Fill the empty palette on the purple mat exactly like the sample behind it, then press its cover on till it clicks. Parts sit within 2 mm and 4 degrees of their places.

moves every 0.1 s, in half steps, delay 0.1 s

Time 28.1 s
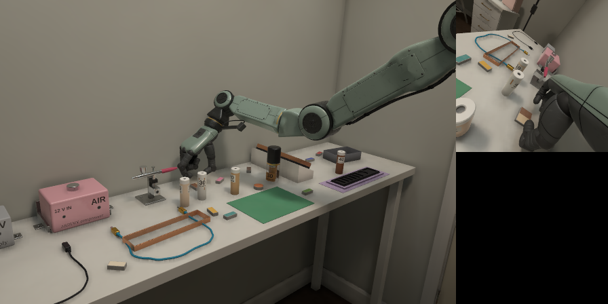C518 R478614538499600499420498440027t522524629i522588631m508553590r487548580e567557507

hold
R500516500
R498532501
R500534500
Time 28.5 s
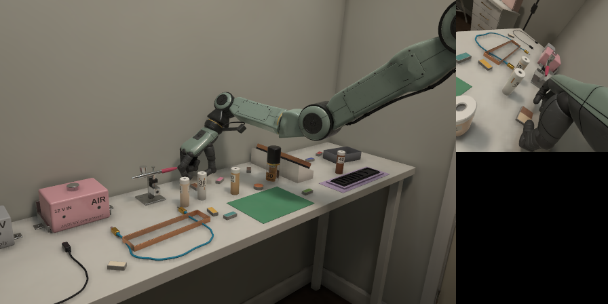C518 R478617538499600499420498440027t522524629i522588631m508553590r487548580e567557507

R500526500
R500520500
R500512500
R500506500
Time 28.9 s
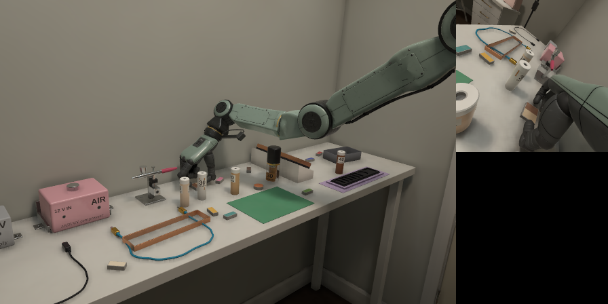C518 R478622538499600499420498440027t522524629i522588631m508553590r487548580e566556507

hold
R500500500
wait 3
Rt500504500i500496500
Rt500505500i501495500
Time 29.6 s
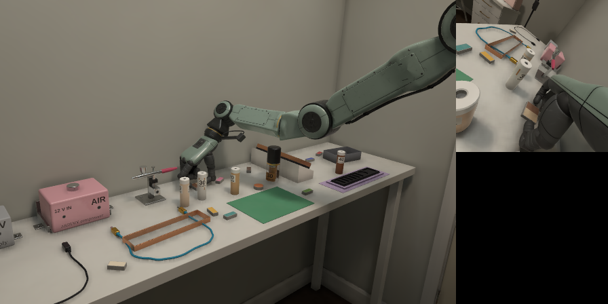C518 R478623538498600499420498440027t522524629i522588631m508553590r487548580e566557507

Rt500505500i501495500
Rt500503500i501495500
Rt500502500i500495500
Rt500502500i500495500
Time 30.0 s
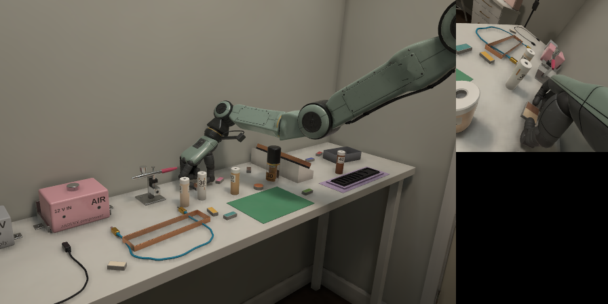C518 R478623538498600499420498440019t522529629i523582631m508553590r487548580e566557507

Rt500499499i500499499
Rt501502498i501497498m500500497r500500497
R500492500m500500496r500500496
R500476500t500505499i500495499
R506466501501504502500m500500496r500500496
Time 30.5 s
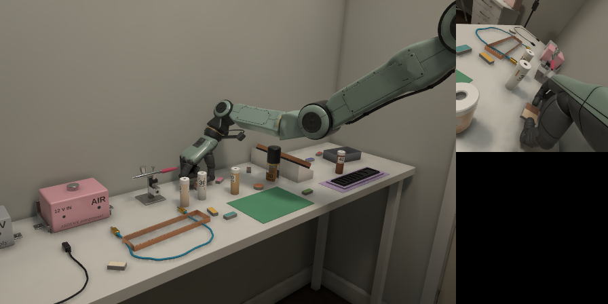C518 R478622538498600499420498440018t523529629i523581630m508553586r487548577e566557507

R515464505503508505500t499505499i501493498m500500496
R525466505504514507500t500506498i502492497m500500496r500500497
R532468508504518507500i501492497m500500496r500501497
R536468508504520507500
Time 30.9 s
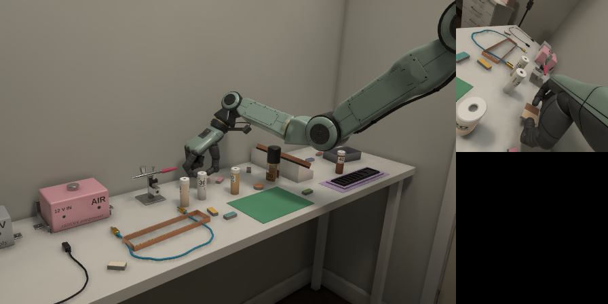C518 R482614539494600502416496446018t523529629i523581631m508553582r487548573e572564504

R539466508505524508500m500500496r500501497
R546464508507526510500
R551462510507528510500m500501497r500501497
R557460511505532511500
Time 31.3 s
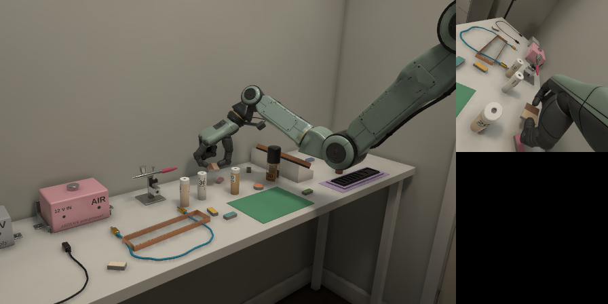C518 R491606542488599508407492463018t523529630i523580631m508553577r487550570e583575498

R564458511503536512500
R569458510503538512500r500502499
R577458512504542514500
R586456511503548515500
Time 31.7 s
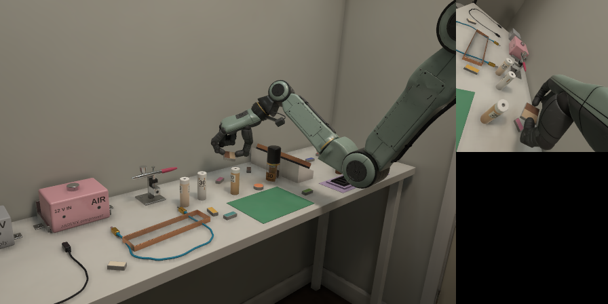C518 R506596544481597516402483490019t523529630i523580631m508554576r487551568e596584490

R598458511501552516500
R604462513499554517500
R608468516496556517500
R612476518495558515500
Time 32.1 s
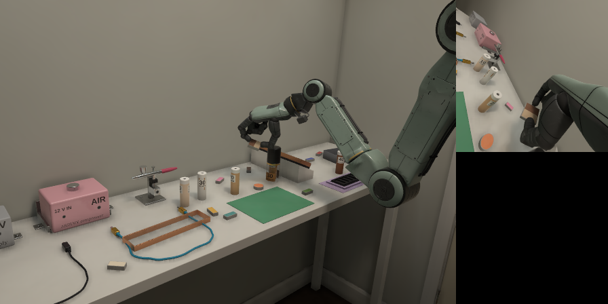C518 R527587547476594524409470529019t523529630i523580631m508554576r487552567e611592477

R613484520494558513500
R613494524493558512500
R616502528492558510500
R617506529489558509500
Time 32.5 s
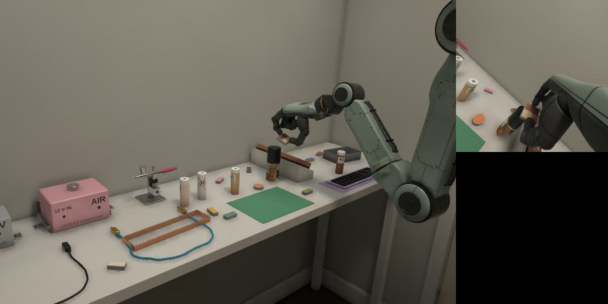C518 R553583552478593529434463566019t523529630i523580631m508554576r487552567e623595464

R615510530489560509500
R614514533490560507500
R614516536489558505500
R612520537488558503500
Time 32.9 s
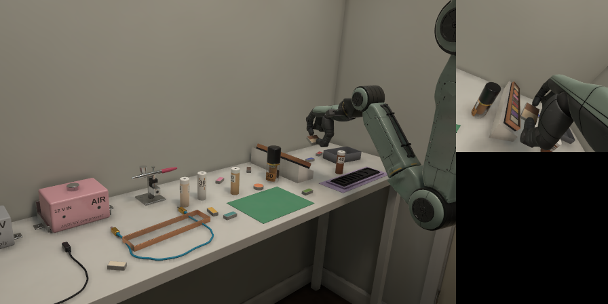C518 R579586559484594530472466590019t523529630i523580631m508554576r487552567e629596455

R610526538487560501500
R610528541487560501500
R607532543486560500500
R600538545483558496500
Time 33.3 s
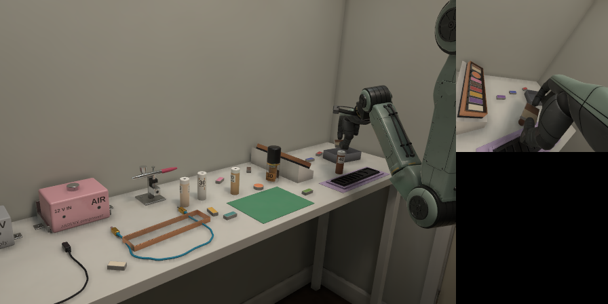C518 R604591567492596525516476596019t523529630i523580631m508554576r487552567e628596456

R596546545482558495500
R591554548481558493500
R583558547482556490500
R573560543482550488500
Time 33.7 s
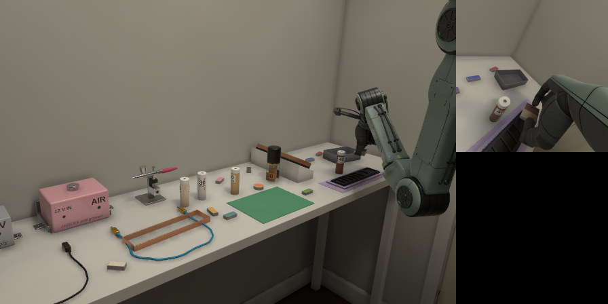C518 R625602576503599513555488583019t523529630i523580631m508554576r487552567e625595468

R557560537485540488500
R539554527490530492500
R523542516496518493500
R509530506
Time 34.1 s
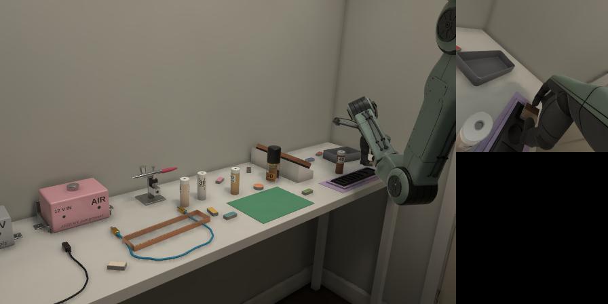C518 R636614582511599501575491565019t523529630i523580631m508554576r487552567e624593480

R500518500
Rt500504499i500497499m500500499
R498502501t499497501i499502502m500499513r500496512
Rt499500501i500499502
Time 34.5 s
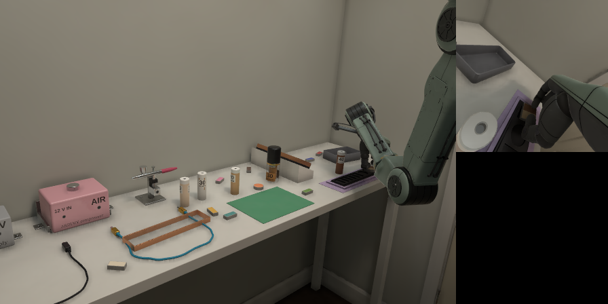C518 R637617583512599501576490565007t523537627i524572628m508554576r487552568e624593480

Rt500502501i500498502
Ri500496501
Rt500504500i500495500m500500501r500500501
Rt500504500i501495500
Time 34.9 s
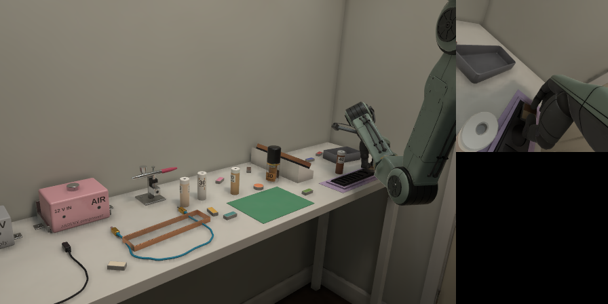C518 R637617583512599501576490565005t522538628i524571631m508553589r487548579e624593480

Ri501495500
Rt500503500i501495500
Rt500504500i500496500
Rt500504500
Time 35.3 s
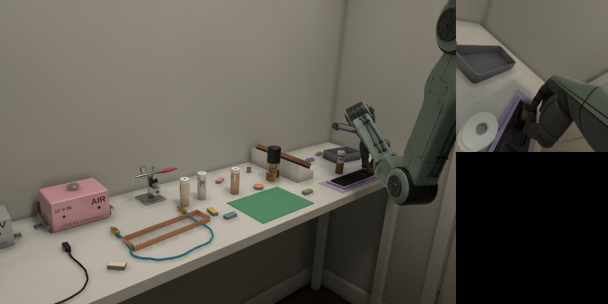C518 R637617583512599501576490565000t522542628i525565631m508552589r487548580e624593480

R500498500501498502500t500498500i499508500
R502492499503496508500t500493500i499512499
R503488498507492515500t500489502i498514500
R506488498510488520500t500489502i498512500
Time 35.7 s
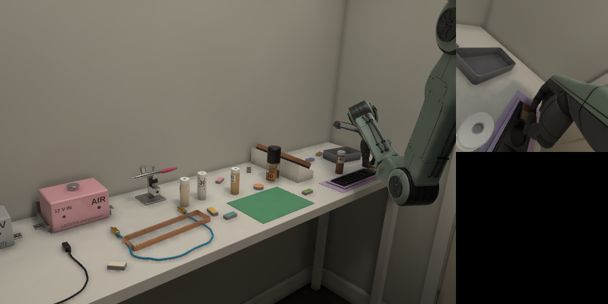C518 R637616583508600503574492566004t522539628i524572630m508553589r487548580e624593479

R505492497511486521500t500489501i498512500
R505496497513484520500t500490500i499510500
R506498498514484522500t500493499
R506500498514486522500t500497499
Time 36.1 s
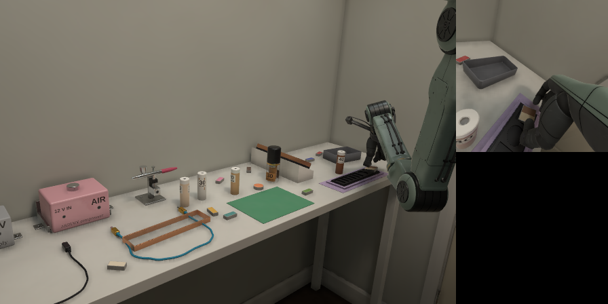C518 R637615583491599512567497574024t522526630i522586631m508553589r487548580e627594473

R503500498513490516500
hold
hold
R500500500500500500500
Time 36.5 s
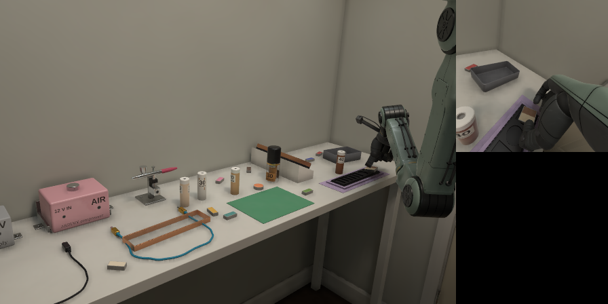C518 R637615583481597518563498578026t522525629i522588631m508553589r487548580e629595468

hold
R500500500
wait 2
R498510501
R497520502500498500500
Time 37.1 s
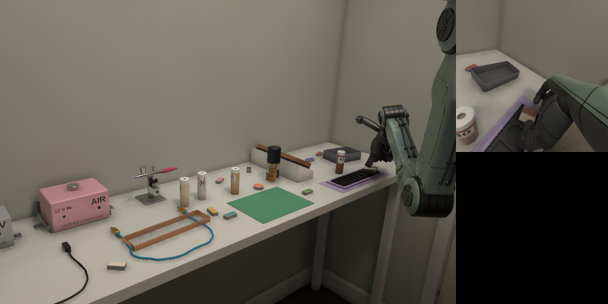C518 R637615583481597518563498578026t522525629i522588631m508553589r487548580e629595468

R497520502
R497514502
R498510501
R498508501
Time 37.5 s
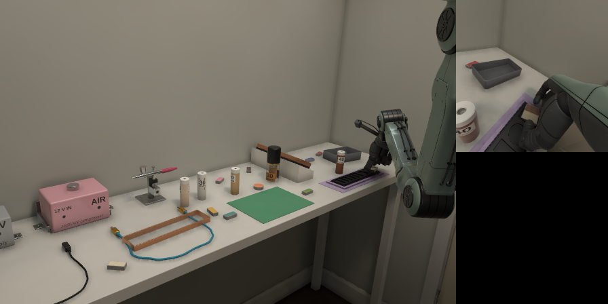C518 R637619583481597517562498578026t522525629i522588631m508553589r487548580e629595467

hold
hold
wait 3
Rt500504500i500496500
Rt500505500i500495500
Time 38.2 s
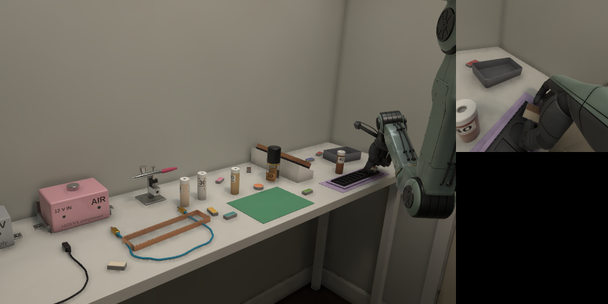C518 R636620584481597517562498578026t522525629i522588631m508553589r487548580e629595466

Rt500505500i501495500
Ri501495500
Rt500502500i501495500
Rt500502500i500495500
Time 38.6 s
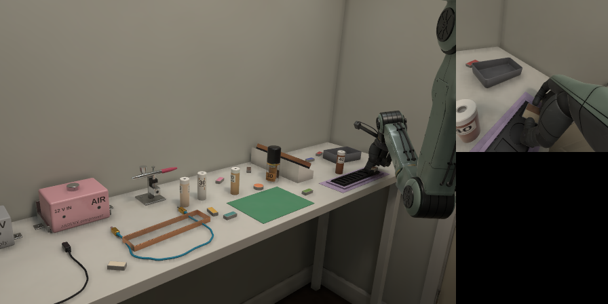C518 R636620584481597517562498578018t522530629i523582631m508553589r487548580e629595466

Rt500499499i500499499
Rt500502498i500497498m500500498r500501498
Rt500505497i501495497m500500496r500500496
Rt500505498
R500496500502502499500t500506498i501493498m500500496r500500496
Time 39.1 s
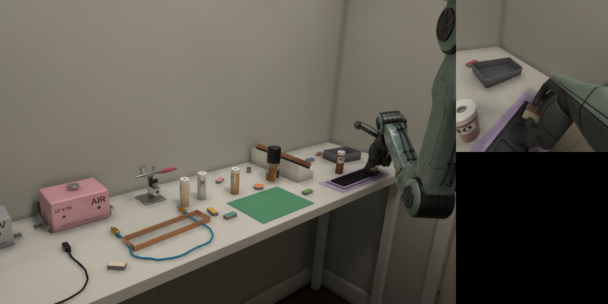C518 R636620584481597517562498578018t522529629i523581630m508553587r487549578e629595466

R500488500503504501500m500500496r500500497
R499488498504508500500m500500496r500500497
R497494499506514498500t500505498m500500496r500501497
R497498499507516500500
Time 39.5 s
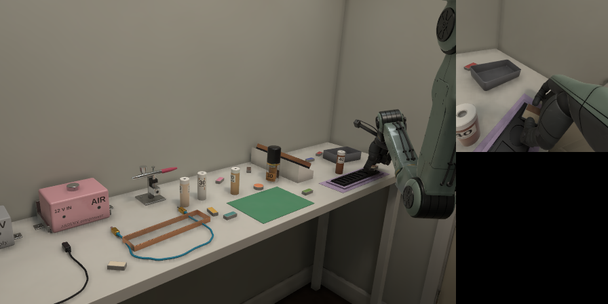C518 R636618584482596520565496576018t522530629i523581631m508553582r487548573e628595466

R497500499508516502500m500500496r500501497
R497500499507516500500
R496500500507514500500m500501497r500501497
R498500501507510500500
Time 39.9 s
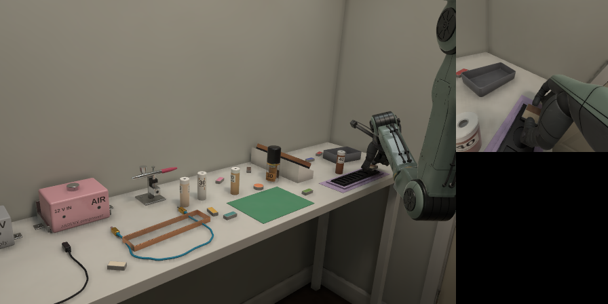C518 R636618584485595528574492567018t523530629i523581631m508553578r487550570e628595463

hold
R499500498500502500500m500501499r500501499
hold
hold
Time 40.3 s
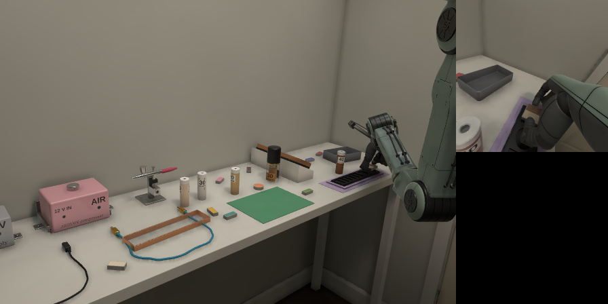C518 R636617584486594531577490563018t523530629i523581631m508554576r487551568e628596462

hold
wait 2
R503500501496496498500
R503500501493494497500
R503502501
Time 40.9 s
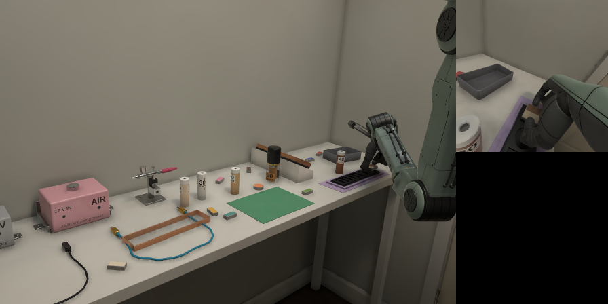C518 R636618584487595529576491565019t523530629i523581631m508554576r487551567e628596463

R501506502
R500506500
R497504499
R494502499
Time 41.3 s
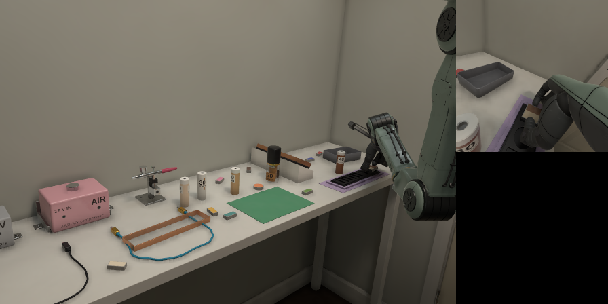C518 R636619584487595528575491565019t523530629i523581631m508554576r487551567e628595464

R493500500499500503500
R497502499500498507500
R503506501500498512500
R504506500501500513500
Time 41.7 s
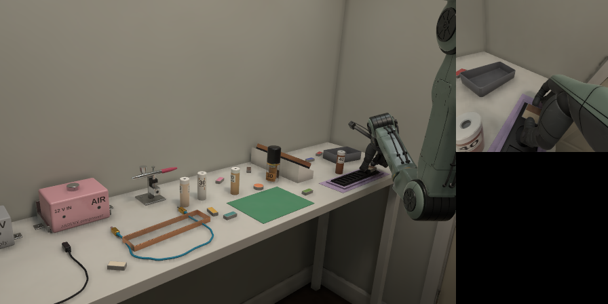C518 R635619584483594528575494566019t523530629i523581631m508554576r487551567e628595463

R504506500502500511500
R502504499502500506500
R502502499
hold
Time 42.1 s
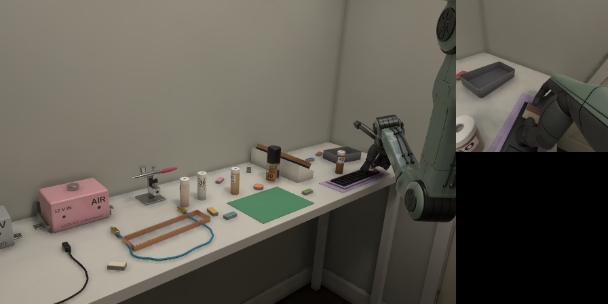C518 R636620584476593529575499566019t522530629i523581631m508554576r487551567e628596462

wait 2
Rt500502499i501496498
Rt500499500i500499500
Ri500501500
Rt500499500
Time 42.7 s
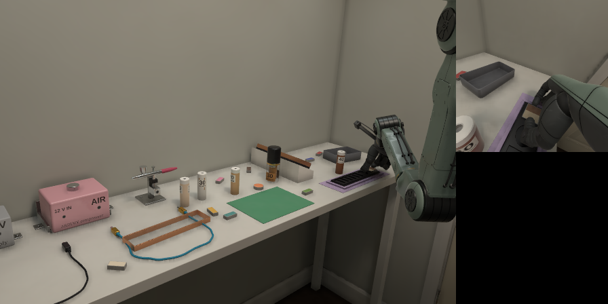C518 R636620584477593529575499566019t522530629i523581631m508554576r487551567e628596462

Rt500499500i500502500m500500501r500500501
Rt500495500i499505500m500499506r500498506
Rt500495500i499506499m500499507r500499506
Rm500500507r500499506
